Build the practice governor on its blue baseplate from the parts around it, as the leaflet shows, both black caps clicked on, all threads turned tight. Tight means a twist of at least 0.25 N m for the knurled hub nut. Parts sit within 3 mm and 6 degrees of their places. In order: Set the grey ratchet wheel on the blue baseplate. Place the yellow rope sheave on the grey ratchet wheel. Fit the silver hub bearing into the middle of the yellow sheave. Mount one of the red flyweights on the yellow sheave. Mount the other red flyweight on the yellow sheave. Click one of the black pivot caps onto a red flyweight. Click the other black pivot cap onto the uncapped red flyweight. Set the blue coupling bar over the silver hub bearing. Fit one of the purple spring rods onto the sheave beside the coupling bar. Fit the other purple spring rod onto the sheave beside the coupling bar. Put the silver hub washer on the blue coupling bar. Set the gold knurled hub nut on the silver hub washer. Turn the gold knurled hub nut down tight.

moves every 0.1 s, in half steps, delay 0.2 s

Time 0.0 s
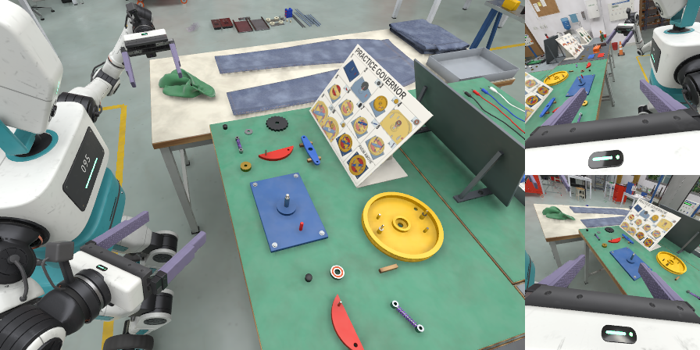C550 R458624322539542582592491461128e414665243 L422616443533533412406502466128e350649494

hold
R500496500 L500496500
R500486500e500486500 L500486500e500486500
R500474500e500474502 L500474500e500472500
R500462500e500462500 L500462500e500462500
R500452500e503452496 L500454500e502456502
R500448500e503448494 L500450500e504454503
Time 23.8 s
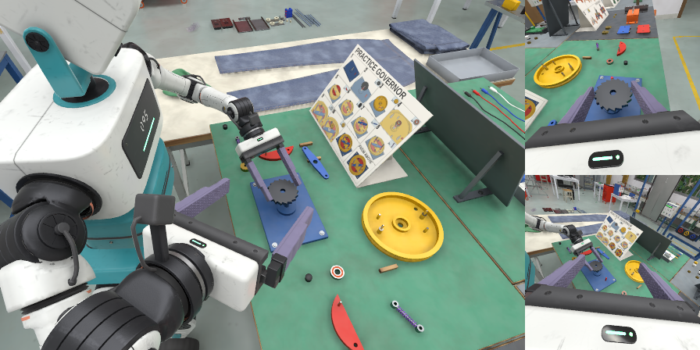C550 R504587313544542579589491455128e454627236 L518659369547551428416500446088e437643471

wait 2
L502498500
L504498501
L504498499
L504500499
L504500501
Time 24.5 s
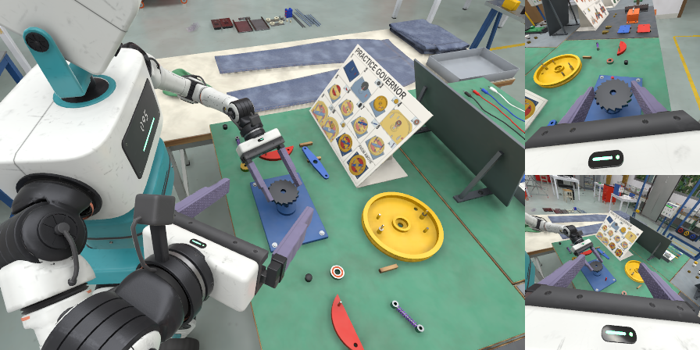C550 R504587313544542579589491455128e454627236 L519659369547551428416500446088e438643471

L504498501
L506498499
L506498499
L504498499
L504498499
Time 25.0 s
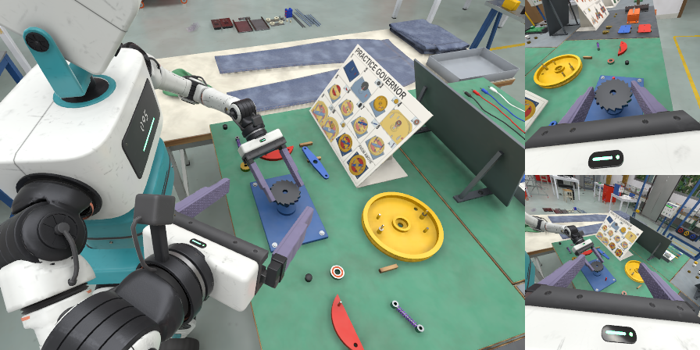C550 R504587313544542579589491455128e454627236 L520659368547551428416500446088e439643470

L504502501
L502506500498500498500
L500508500
L500508502
L500508502
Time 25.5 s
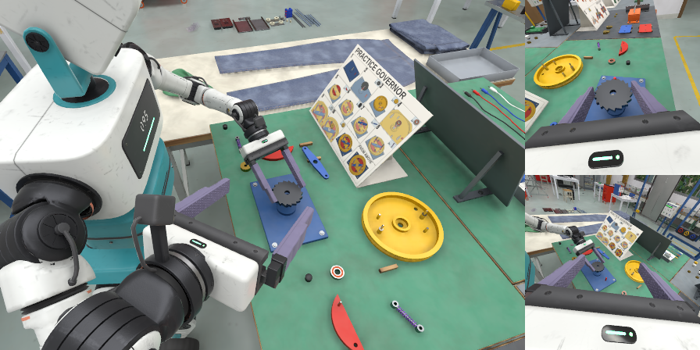C550 R504587312544542579589491455128e454627236 L521661368547551428416501446088e438643470

L498508500
L498508500
L498508500
L500508500500500500500
L500508500
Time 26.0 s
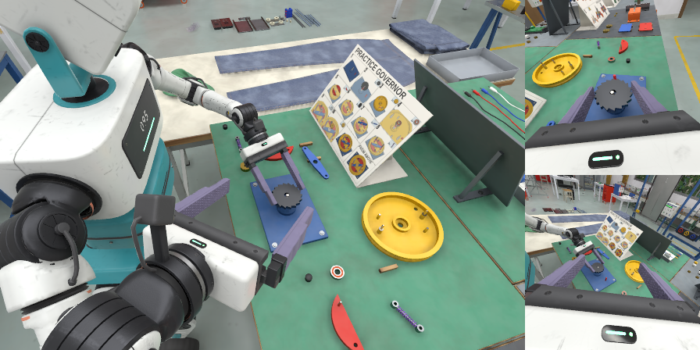C550 R504587312544542579589491455128e454627236 L521663368547551428416501446088e437644470

L500514500
L500518500
L500522500
L502500500500500500500
L500500500502500502500
